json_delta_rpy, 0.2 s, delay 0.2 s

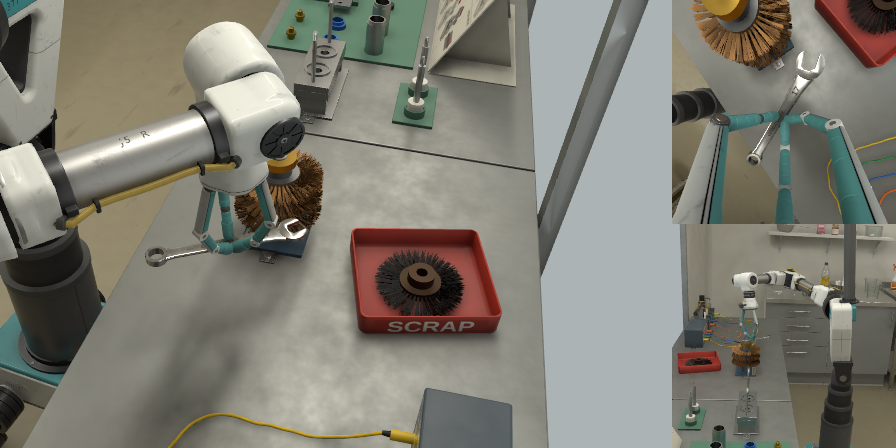R 467 -144 124, -11 15 -98, 59 -78 -19, 4, tips 0 -15 198, 4 4 199, -3 4 199. Base. Camera 764 -742 767, -19 72 -67, 95 32 7

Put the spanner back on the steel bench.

{"arm": {"position": {"x": 4.1, "y": -6.7, "z": -26.5}, "rotation": {"roll": 0.0, "pitch": 0.0, "yaw": -7.5}, "grip": 0.25}}
